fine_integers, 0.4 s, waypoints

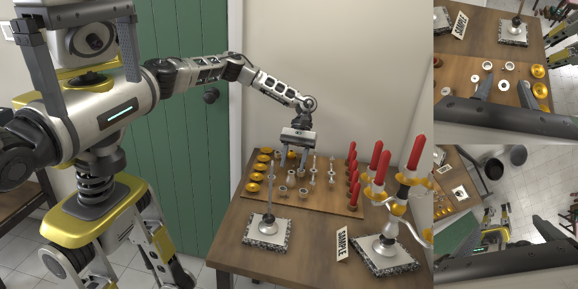R 285 -187 533, 0 0 -100, 0 -100 0, 110. L 394 413 84, 2 -66 -75, -100 -2 0, 51. Base. Camera 571 -433 648, -41 77 -50, 89 45 -3
28536,-18727,53260,-31399,18,-3,11000,39395,41292,8380,18188,-17849,6941,5065,0,0,0

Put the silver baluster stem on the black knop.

28556,-18715,53256,-31398,18,0,11000,39471,41347,2427,18184,-17820,6927,5065,-10,-2,0
